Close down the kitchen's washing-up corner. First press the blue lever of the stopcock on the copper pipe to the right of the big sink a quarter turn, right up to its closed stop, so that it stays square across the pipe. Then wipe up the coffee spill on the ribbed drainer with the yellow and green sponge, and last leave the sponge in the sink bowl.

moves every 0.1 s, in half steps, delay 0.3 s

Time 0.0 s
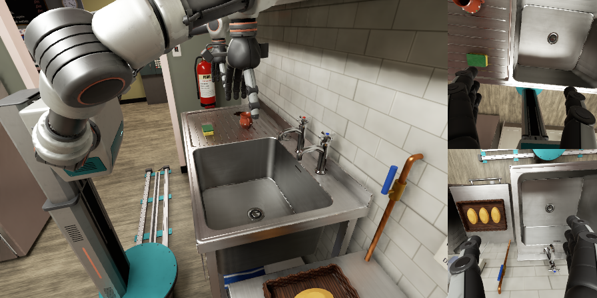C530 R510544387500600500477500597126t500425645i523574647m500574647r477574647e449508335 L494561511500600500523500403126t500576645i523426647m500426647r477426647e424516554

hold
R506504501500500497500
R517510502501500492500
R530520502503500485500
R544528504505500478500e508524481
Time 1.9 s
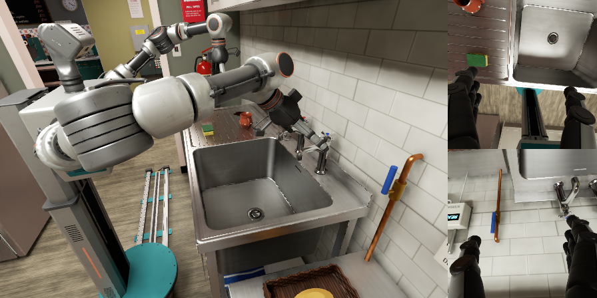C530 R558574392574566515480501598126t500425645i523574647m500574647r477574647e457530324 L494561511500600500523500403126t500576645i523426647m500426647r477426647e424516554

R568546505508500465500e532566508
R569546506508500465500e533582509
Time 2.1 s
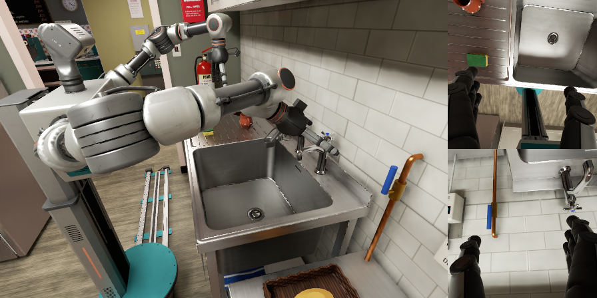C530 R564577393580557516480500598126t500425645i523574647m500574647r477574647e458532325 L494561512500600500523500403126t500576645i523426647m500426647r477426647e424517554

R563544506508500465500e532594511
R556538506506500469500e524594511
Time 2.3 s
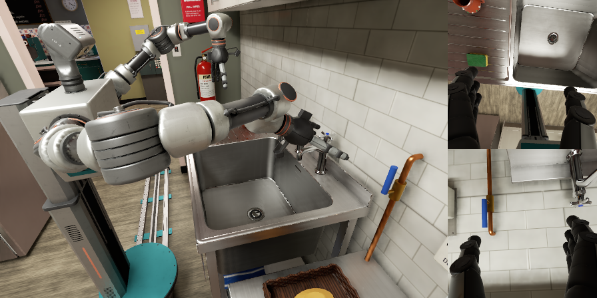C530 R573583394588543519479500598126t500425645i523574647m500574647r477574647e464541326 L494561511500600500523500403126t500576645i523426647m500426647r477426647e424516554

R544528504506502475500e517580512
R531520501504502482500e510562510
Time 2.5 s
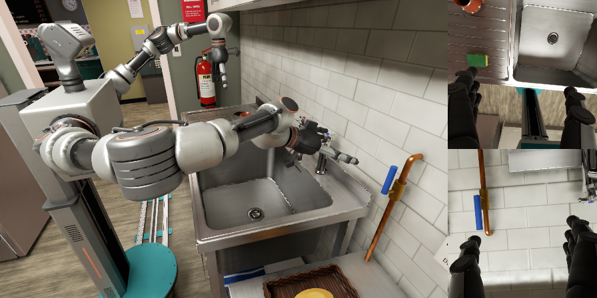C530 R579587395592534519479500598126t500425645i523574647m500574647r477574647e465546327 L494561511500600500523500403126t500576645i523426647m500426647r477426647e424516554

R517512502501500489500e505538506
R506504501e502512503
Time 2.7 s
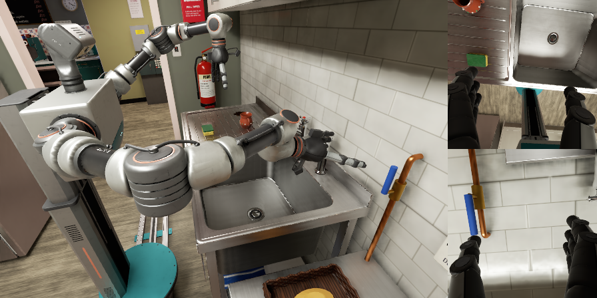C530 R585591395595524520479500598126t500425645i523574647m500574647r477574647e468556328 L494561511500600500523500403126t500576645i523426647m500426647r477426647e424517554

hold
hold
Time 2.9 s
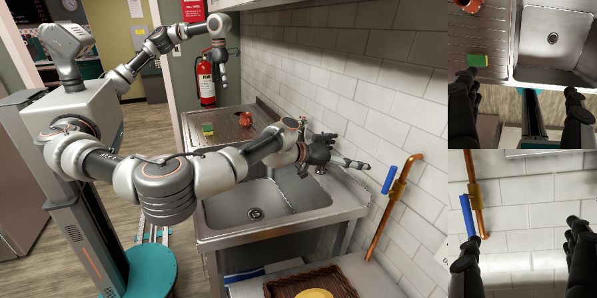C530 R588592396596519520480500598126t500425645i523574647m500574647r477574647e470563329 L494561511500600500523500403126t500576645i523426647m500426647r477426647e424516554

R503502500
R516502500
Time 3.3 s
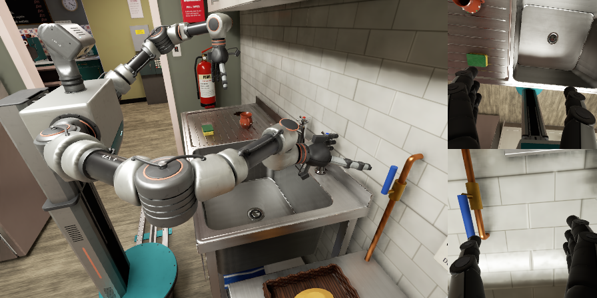C530 R588592396596518520479500598126t500425645i523574647m500574647r477574647e470564330 L494561511500600500523500403126t500576645i523426647m500426647r477426647e424517554

R555506505e521526539
R557506504e522526547
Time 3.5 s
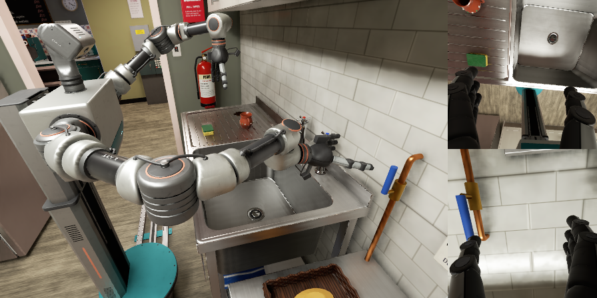C530 R591592396596518520480500598126t500425645i523574647m500574647r477574647e471566332 L494561511500600500523500403126t500576645i523426647m500426647r477426647e424517554

R552506502e522522547
R535504490e514514530
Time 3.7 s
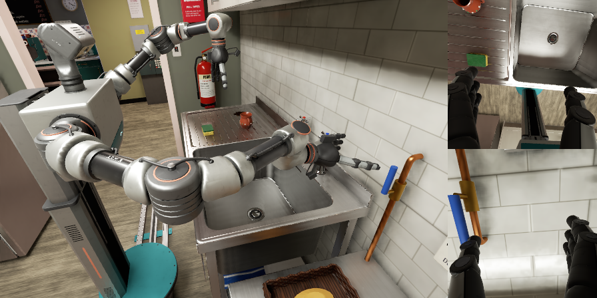C530 R596593396596518520480500598126t500425645i523574647m500574647r477574647e472568334 L494561511500600500523500403126t500576645i523426647m500426647r477426647e424516554

R518500478e503512508
R509494470e499500496
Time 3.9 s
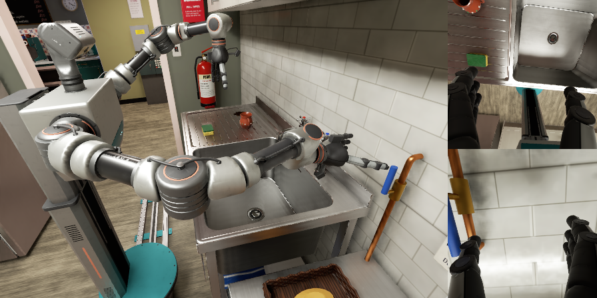C530 R603594397596518520480500598126t500425645i523574647m500574647r477574647e476571342 L494561511500600500523500403126t500576645i523426647m500426647r477426647e424516554

R507500467e495494491
R509500460e498490491
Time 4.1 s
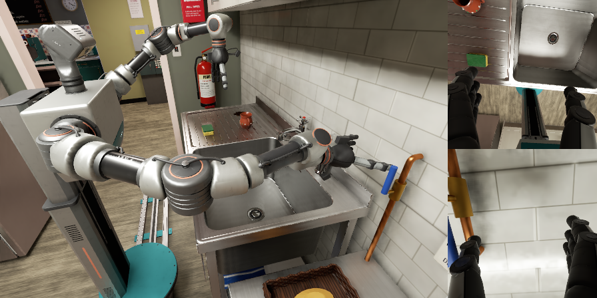C530 R606594395596518520479500598126t500425645i523574647m500574647r477574647e477572343 L494560512500600500523500403126t500576645i523426647m500426647r477426647e424516554

R512506447t500495498e497486490
R511514440t500492497e498484491
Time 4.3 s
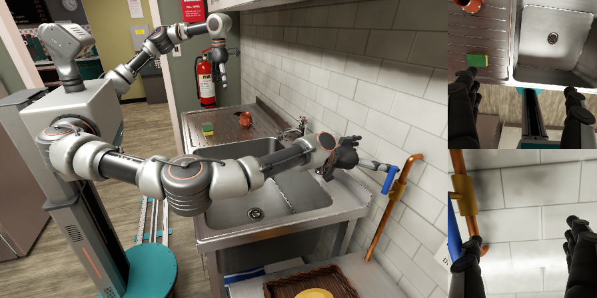C530 R606594393596518521479500598126t500429647i523574647m500574647r477574647e476572343 L494561512500600500523500403126t500576645i523426647m500426647r477426647e424517554

R510520439t500491496e495482491
R508530443t500489495e499490496
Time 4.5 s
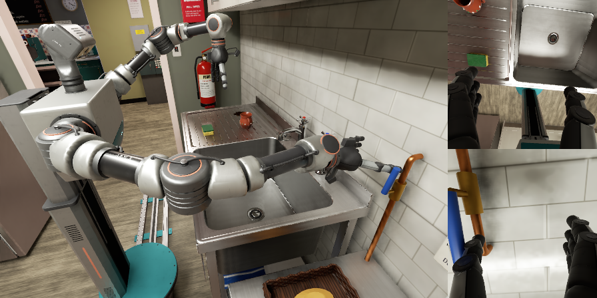C530 R607593390596517520479500598126t500431648i523574647m500574647r477574647e476571342 L494561512500600500523500403126t500576645i523426647m500426647r477426647e424517554

R509536447t500488494e498498501
R508542453t500487494e502504503
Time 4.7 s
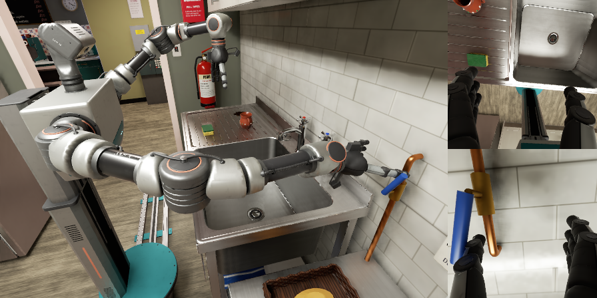C530 R608594385596517520479500598125t500431648i523574647m500574647r477574647e476570342 L494561512500600500523500403126t500576645i523426647m500426647r477426647e424516555

R505546458t500487493e501512504 Le500500500
R504548466t500487494e499518506
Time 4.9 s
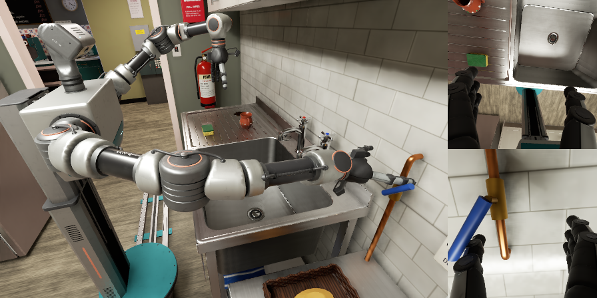C530 R609598379596517521478501598126t500430647i523574647m500574647r477574647e476568342 L494561512500600500523500403126t500576645i523426647m500426647r477426647e424517554

R503546472t500488494e501524507 Le501492504
R502546480
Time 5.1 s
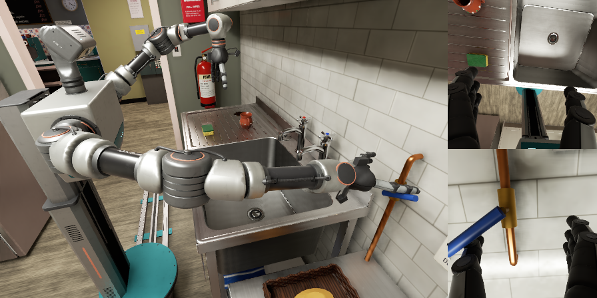C530 R610601376596517521478501598126t500428646i523574647m500574647r477574647e477568343 L494561512500600500523500403126t500576645i523426647m500426647r477426647e424518554

R502536486
R501536489504504502500
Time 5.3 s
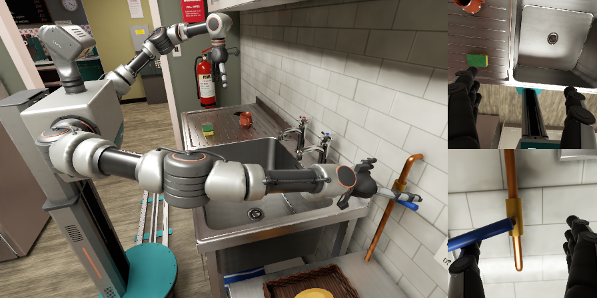C530 R610605374596517521478502598126t500424645i523574647m500574647r477574647e477569343 L493561512500600500523500403126t500576645i523426647m500426647r477426647e424517554

R501530489
R501532489t500494497
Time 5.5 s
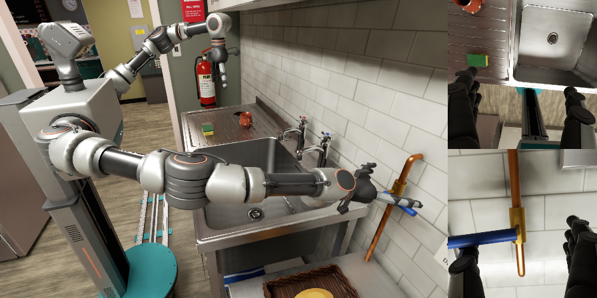C530 R610608373596517521478502598126t500422644i523574647m500574647r477574647e477570344 L494561512500600500523500403126t500576645i523426647m500426647r477426647e424516555

Rt500495497
Rt500496498
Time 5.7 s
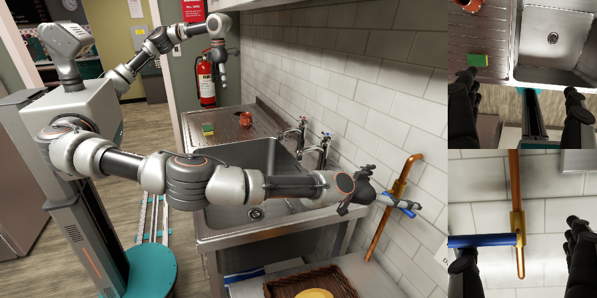C530 R610609374596517521478503598126t500421643i523574647m500574647r477574647e477572345 L493561512500600500523500403126t500576645i523426647m500426647r477426647e424516555

Rt500498498
R501524489t500498498
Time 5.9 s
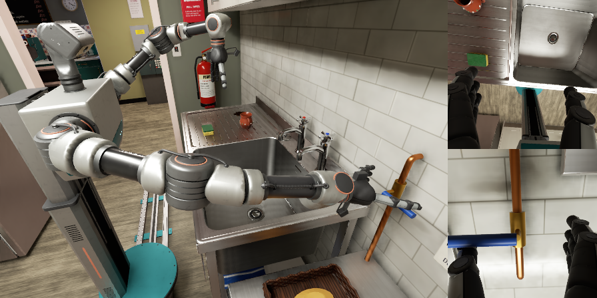C530 R610609374596517521478505597126t500420643i523574647m500574647r477574647e478572345 L493560512500600500523500403126t500576645i523426647m500426647r477426647e424516555

R498510488t500498499
R493494488
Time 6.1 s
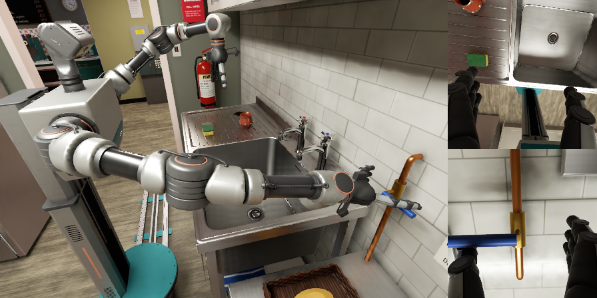C530 R610609374596517521478505597126t500421643i523574647m500574647r477574647e478572345 L493561512500600500523500403126t500576645i523426647m500426647r477426647e424516555

R477472487
R458454490t500498499
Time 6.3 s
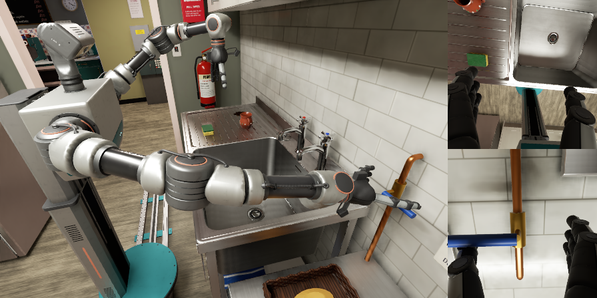C530 R610609373596517521478505597126t500423644i523574647m500574647r477574647e477572344 L494561512500600500523500403126t500576645i523426647m500426647r477426647e424516555

R432454488t500503501e438538406
R407462482t500504502
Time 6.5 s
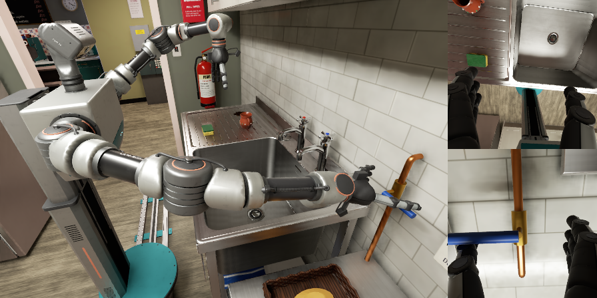C530 R608607372596518520479502598126t500420643i523574647m500574647r477574647e474573338 L494561511500600500523500403126t500576645i523426647m500426647r477426647e424517554

R399466478
R399472478e425504419
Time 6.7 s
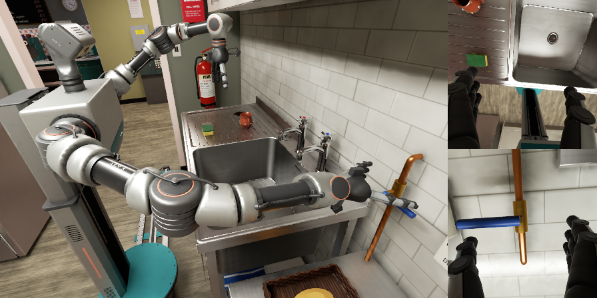C530 R603603371596518520480501598126t500420643i523574647m500574647r477574647e471575333 L494561511500600500523500403126t500576645i523426647m500426647r477426647e424517554

R404478482e431498432
R415482486
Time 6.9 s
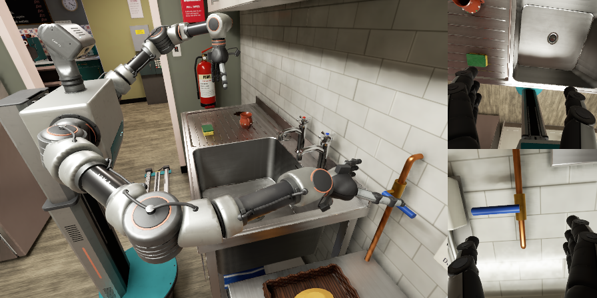C530 R592599369596518519480500598126t500422644i523574647m500574647r477574647e464579322 L494561511500600500523500403126t500576645i523426647m500426647r477426647e424517554

R439488490
R461494495
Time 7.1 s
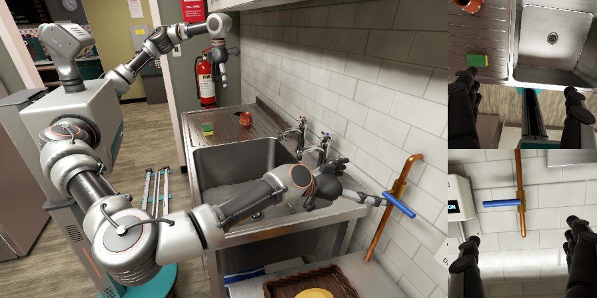C530 R578596366597517519480500598126t500424645i523574647m500574647r477574647e451580310 L494561511500600500523500403126t500576645i523426647m500426647r477426647e424517554

R482498499
hold
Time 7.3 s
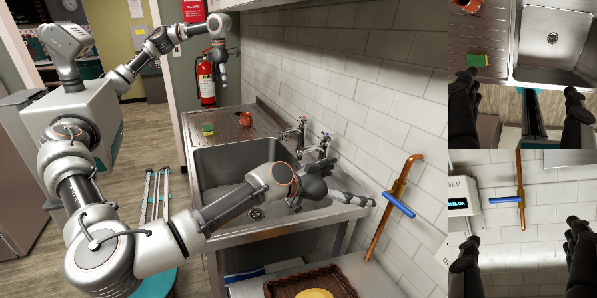C530 R572594364597517519480500598126t500424645i523574647m500574647r477574647e448580307 L494561511500600500523500403126t500576645i523426647m500426647r477426647e424517554

hold
hold
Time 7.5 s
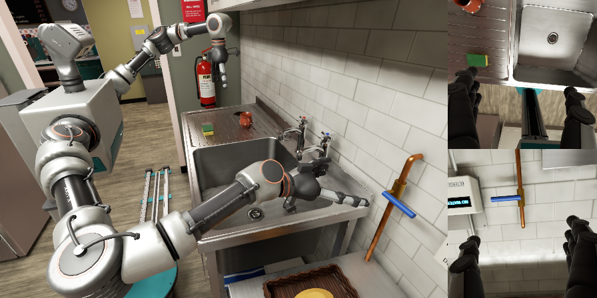C530 R568594364596517520480500598126t500424645i523574647m500574647r477574647e444579304 L494561511500600500523500403126t500576645i523426647m500426647r477426647e424517554

hold
B500505493
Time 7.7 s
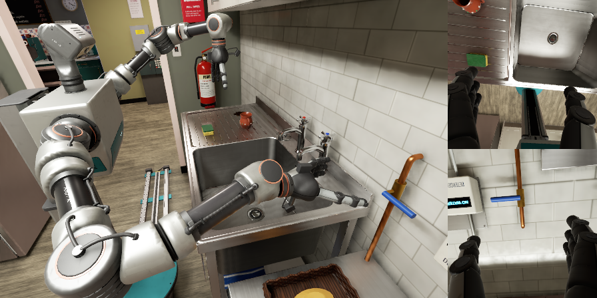C530 R568594364596517520480500598126t500424645i523574647m500574647r477574647e444579304 L494561511500600500523500403126t500576645i523426647m500426647r477426647e424517554

B500513482
B501522469
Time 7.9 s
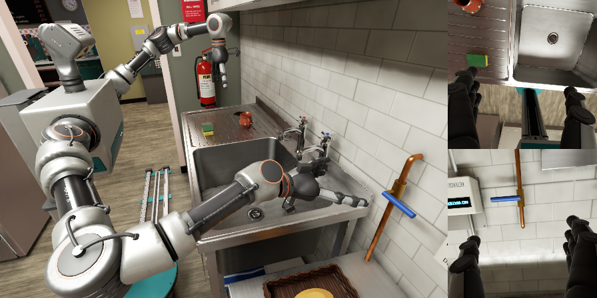C530 R568594364596517520480500598126t500424645i523574647m500574647r477574647e444579304 L494561511500600500523500403126t500576645i523426647m500426647r477426647e424517554

B501530458
B499538448
